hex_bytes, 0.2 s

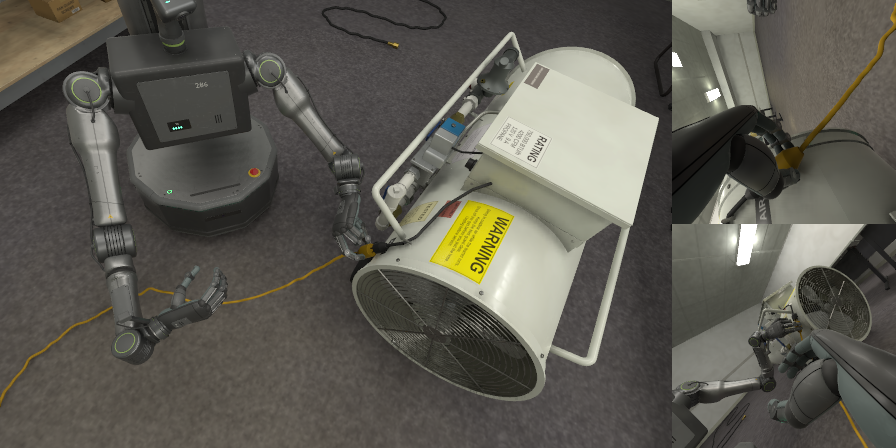R -256 918 407, 19 2 98, 96 -23 -18, 46, tips 18 24 148, 25 87 149, 5 87 149, -15 88 145, -33 90 130. L 181 879 481, 66 48 -57, 65 1 76, 26, tips 22 -32 148, 32 -76 149, 11 -77 148, -12 -51 67, -26 -50 60. Camera 1355, 9 84 54, 99 -11 0

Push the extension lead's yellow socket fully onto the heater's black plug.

8008008008008008009928008008008008008008008008008008008008008008007B280C7FF800800800E77800800800800800800800800800800800800800800800
